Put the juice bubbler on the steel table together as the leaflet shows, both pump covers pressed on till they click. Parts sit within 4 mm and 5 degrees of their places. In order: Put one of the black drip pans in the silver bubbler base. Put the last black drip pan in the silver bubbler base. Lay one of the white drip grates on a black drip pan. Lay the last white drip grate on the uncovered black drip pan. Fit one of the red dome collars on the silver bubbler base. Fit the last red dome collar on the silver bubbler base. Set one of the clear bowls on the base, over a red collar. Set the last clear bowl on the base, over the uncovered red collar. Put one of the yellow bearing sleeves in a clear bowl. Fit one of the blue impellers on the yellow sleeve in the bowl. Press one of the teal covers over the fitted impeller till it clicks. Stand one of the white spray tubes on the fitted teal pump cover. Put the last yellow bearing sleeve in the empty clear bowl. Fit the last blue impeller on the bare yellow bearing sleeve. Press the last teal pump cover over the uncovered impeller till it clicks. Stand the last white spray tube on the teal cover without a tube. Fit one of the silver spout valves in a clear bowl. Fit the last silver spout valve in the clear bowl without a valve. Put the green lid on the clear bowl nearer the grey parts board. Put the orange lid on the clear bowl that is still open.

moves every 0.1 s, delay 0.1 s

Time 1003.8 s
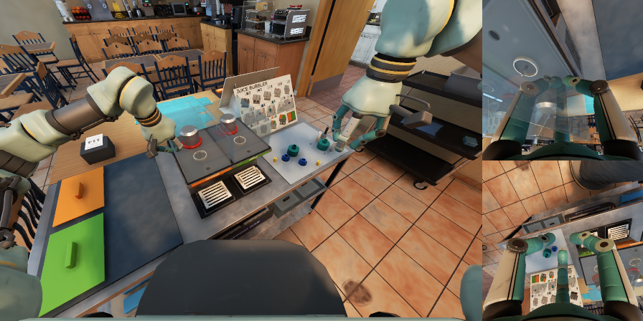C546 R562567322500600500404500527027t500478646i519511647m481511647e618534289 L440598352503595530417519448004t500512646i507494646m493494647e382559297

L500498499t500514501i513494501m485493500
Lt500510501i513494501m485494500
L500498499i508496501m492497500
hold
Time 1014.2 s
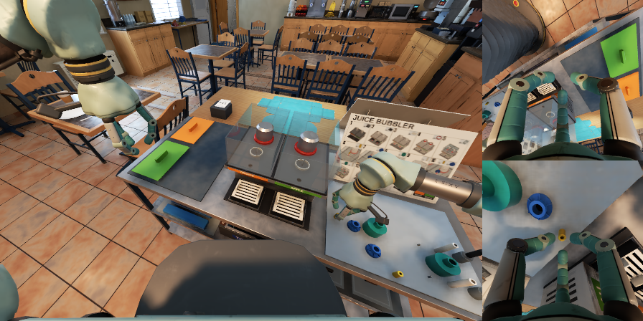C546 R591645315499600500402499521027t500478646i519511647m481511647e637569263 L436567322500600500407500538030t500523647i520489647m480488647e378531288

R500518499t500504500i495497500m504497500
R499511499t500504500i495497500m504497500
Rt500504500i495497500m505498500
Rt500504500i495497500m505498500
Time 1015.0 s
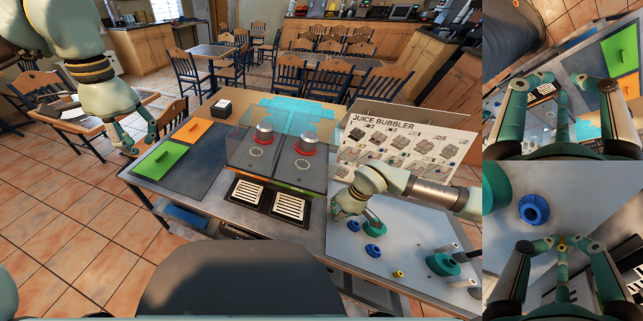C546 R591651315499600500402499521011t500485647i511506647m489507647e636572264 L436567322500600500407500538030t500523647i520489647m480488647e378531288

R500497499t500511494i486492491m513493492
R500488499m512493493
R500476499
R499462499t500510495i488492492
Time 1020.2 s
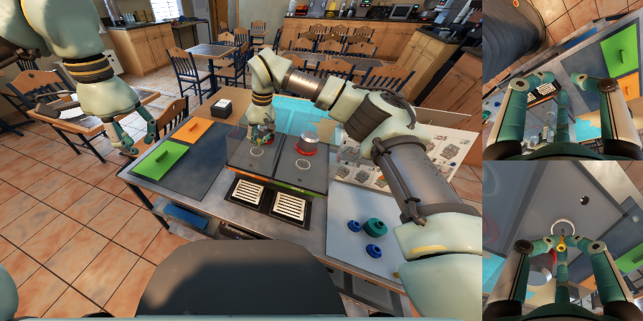C546 R515597361500600500404500529009t500486646i510505646m489505646e570550319 L436567322500600500407500538030t500523647i520489647m480488647e379530288

R500504498499500500500
R500505498
R500506498
R500506498499500500500
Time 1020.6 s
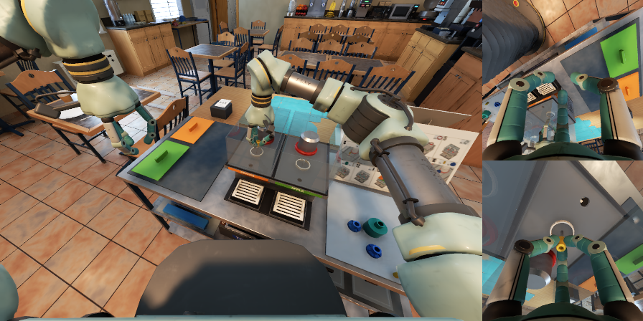C546 R514599361500600499404500529009t500486646i510505646m489505646e570551319 L436567322500600500407500538030t500523647i520489647m480488647e379530288

R500506498i491491494
R500505498499500499500
R500506498499500499500e496508500
R501506498
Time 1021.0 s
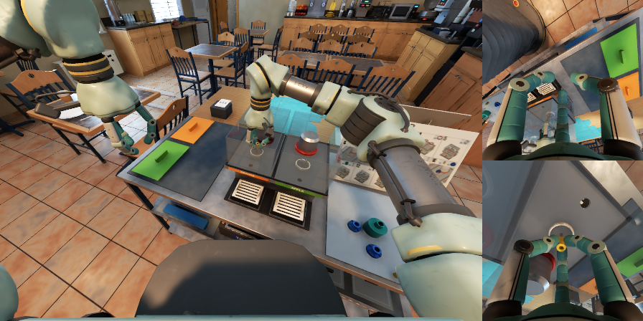C546 R514602361501600498404501529009t500486646i510505646m489505646e570552319 L436567322500600500407500538030t500523647i520489647m480488647e379530287

R501506498
R501505498
R501505498t500509496i494495497m506494497
R501506498
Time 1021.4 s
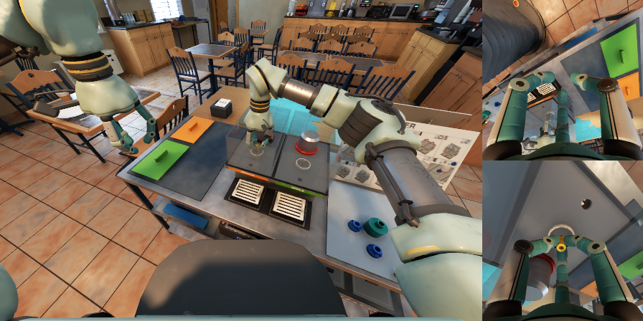C546 R514603360501600497404502529009t500486646i510505646m489505646e569554319 L436566322500600500407500538030t500523647i520489647m480488647e379530287

R501506498t500510495m506494496
R501505498i494494496
hold
hold
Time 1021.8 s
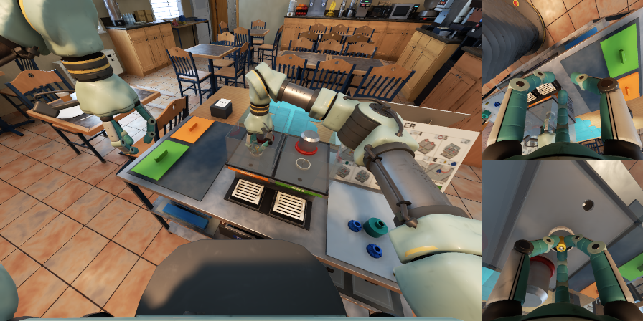C546 R514606360501600497404502528009t500486646i510505647m489505646e569555319 L436566322500600500407500538030t500523647i520489647m480488647e379530287

hold
Rt500508496i496495497m506495497
Rt500503499i498498499m502498499
Rt500499500i501500500m499500500
Rt500498500i502501500m498501500
Rt500497500i503501500m497501500
Rt500496500i504502500m497502500
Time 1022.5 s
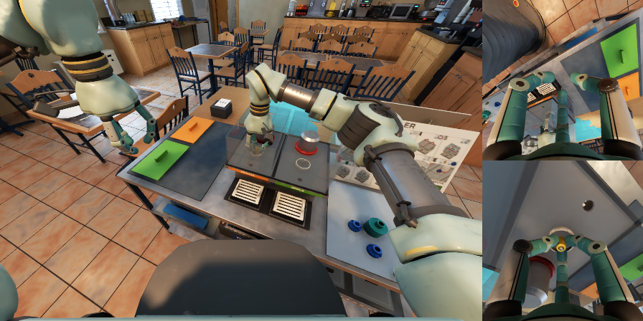C546 R514606360501600497404502529013t500484647i511506647m487506647e569556319 L436566322500600500407500538030t500523647i520489647m480488647e379530287

Rt500496500i506504500m496503500
Rt500498500
Rm498502500
hold
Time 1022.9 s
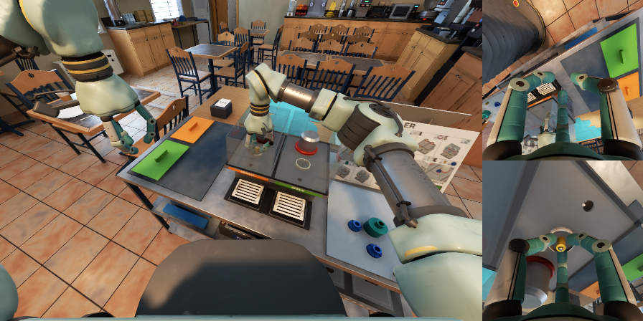C546 R514606360501600497404502529022t500480647i516508646m484509647e569556320 L436566322500600500407500538030t500523647i520489647m480488647e379530287

Ri502502501
R501498499i502502501m499502500
hold
R501497499i503503501
R500496498m499500500
Rm500499500
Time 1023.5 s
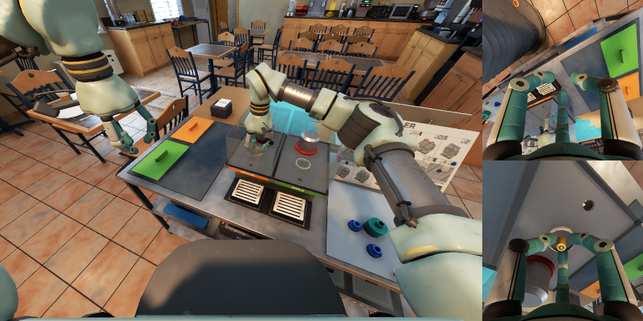C546 R514605360501600497404502529025t500480647i518510647m482511646e569555320 L436566322500600500407500538030t500523647i520489647m480488647e379530287

R501497498i501501500
Ri499499500
hold
hold
R501488499
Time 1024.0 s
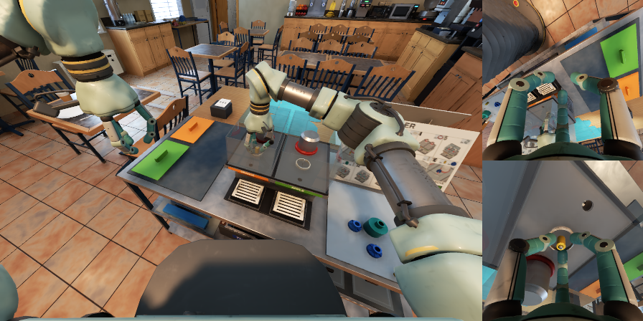C546 R514605360501600497404502529025t500480647i518511647m482510646e569555320 L436566322500600500407500538030t500523647i520489647m480488647e379530287

R501477499
R501463499
R501456498
R501447499
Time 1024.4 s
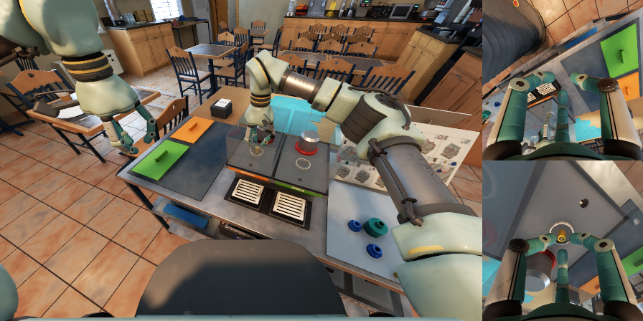C546 R514597360501600497404502529025t500480647i518511647m483510646e569551319 L436566322500600500407500538030t500523647i520489647m480488647e379530287

R502441498t500496500i503502500m496502500
R507440494t500493500i506503500m494504500
R516444487
R530460477500501500500
